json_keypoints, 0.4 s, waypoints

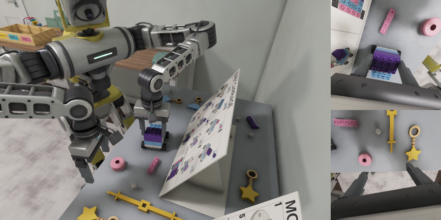R 357 -210 112, 0 0 -100, 57 -82 0, 98. L 356 6 83, 1 -1 -100, -82 -57 0, 63. Base. Camera 744 -332 574, -55 57 -61, 72 70 0
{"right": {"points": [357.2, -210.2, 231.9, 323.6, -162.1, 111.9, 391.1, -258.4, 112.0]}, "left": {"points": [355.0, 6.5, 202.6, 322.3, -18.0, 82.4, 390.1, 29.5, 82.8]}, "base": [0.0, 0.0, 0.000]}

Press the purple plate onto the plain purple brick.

{"right": {"points": [358.4, -209.9, 231.6, 324.0, -162.1, 111.6, 392.5, -257.7, 111.5]}, "left": {"points": [355.1, 7.7, 202.1, 325.3, -12.8, 82.0, 385.2, 28.5, 82.1]}, "base": [-0.6, 0.0, 0.000]}
